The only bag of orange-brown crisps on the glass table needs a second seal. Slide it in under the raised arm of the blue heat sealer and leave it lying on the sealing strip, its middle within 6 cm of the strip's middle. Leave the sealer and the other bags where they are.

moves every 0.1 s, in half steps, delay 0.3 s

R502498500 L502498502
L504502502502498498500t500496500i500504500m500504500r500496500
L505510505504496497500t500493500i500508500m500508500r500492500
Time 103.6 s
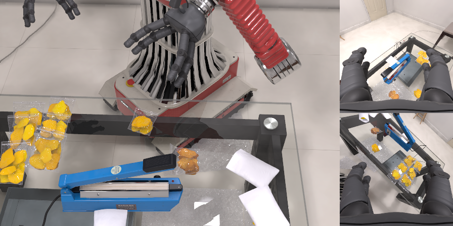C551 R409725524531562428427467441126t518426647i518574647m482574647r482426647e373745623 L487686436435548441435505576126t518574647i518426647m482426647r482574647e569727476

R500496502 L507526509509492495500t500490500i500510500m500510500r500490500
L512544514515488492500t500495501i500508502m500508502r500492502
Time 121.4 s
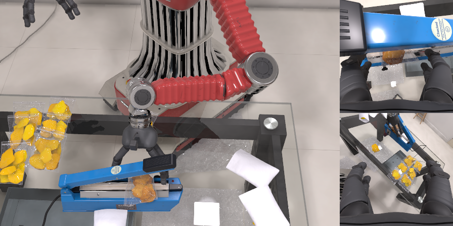C551 R409725524531562428427467441126t518426647i518574647m482574647r482426647e372745623 L474779420496585448402505517124t519570647i518430647m482430647r482570647e555736473

L507490541
L507488539
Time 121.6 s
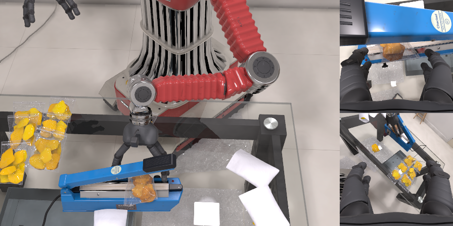C551 R409725524531562428427467441126t518426647i518574647m482574647r482426647e372745623 L475779423496585448402505517124t519570647i518430647m482430647r482570647e556735473

L507484539
L509478543498500500500
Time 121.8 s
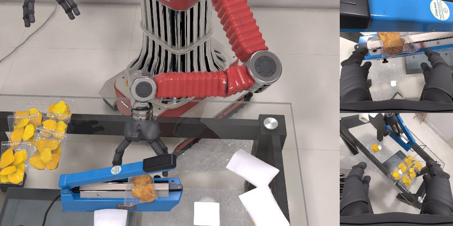C551 R409725524531562428427467441126t518426647i518574647m482574647r482426647e372745623 L475778427495585448402505517124t519570647i518430647m482430647r482570647e558735474

L510464554494500501500
L510452564490500503500
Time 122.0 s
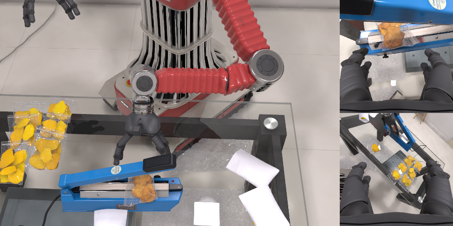C551 R409725524531562428427467441126t518426647i518574647m482574647r482426647e372745623 L476777431495585448402505517124t519570647i518430647m482430647r482570647e559734474

L512444566488500503500
L511444562488500501500e507476491
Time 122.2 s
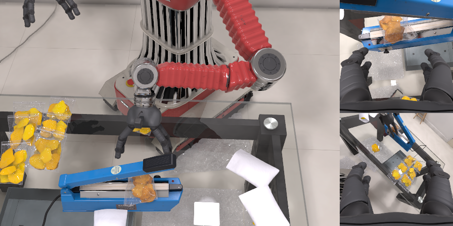C551 R409725524531562428427467440126t518426647i518574647m482574647r482426647e372745623 L477775436495585447402505517124t519570647i518430647m482430647r482570647e561733474

L509458545492500501500e501478490
L507472529494500499500
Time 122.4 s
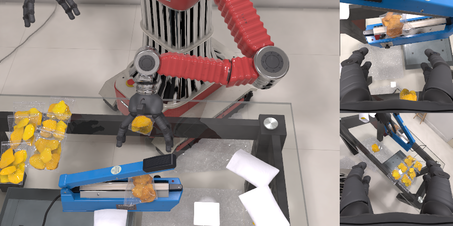C551 R409725524531562428427467440126t518426647i518574647m482574647r482426647e373745623 L478770443494582443402505517124t519570647i518430647m482430647r482570647e562732475

L504486517498500500500
hold
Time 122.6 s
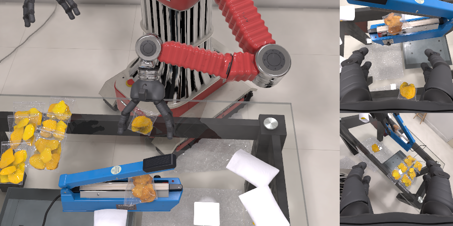C551 R409725524531562428427467441126t518426647i518574647m482574647r482426647e373745623 L479764448494580440402505517124t519570647i518430647m482430647r482570647e563730474

hold
hold
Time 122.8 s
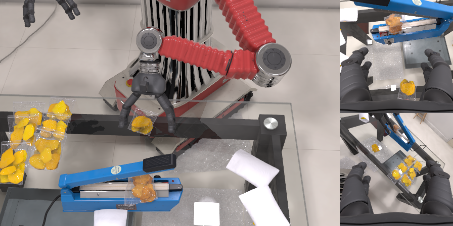C551 R409725524531562428427467441126t518426647i518574647m482574647r482426647e373745623 L480762451494578438402505517124t519570647i518430647m482430647r482570647e563728473

hold
hold
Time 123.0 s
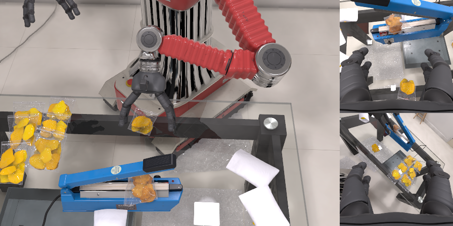C551 R409725524531562428427467441126t518426647i518574647m482574647r482426647e372745623 L480762451493579438402505517124t519570647i518430647m482430647r482570647e563728473

hold
hold
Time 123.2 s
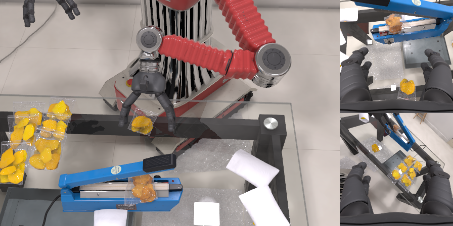C551 R409725524531562428427467441126t518426647i518574647m482574647r482426647e372745623 L480762451494579439402505517124t519570647i518430647m482430647r482570647e563728473

hold
hold
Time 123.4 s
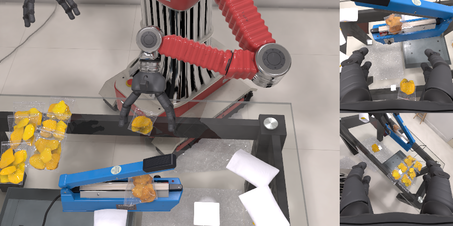C551 R409725524531562428427467441126t518426647i518574647m482574647r482426647e372745623 L480762451494579439402505517124t519570647i518430647m482430647r482570647e563728473

hold
hold
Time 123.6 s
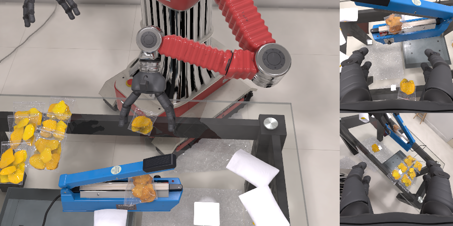C551 R409725524531562428427467441126t518426647i518574647m482574647r482426647e372745623 L480762451494579439402505517124t519570647i518430647m482430647r482570647e563728473

done
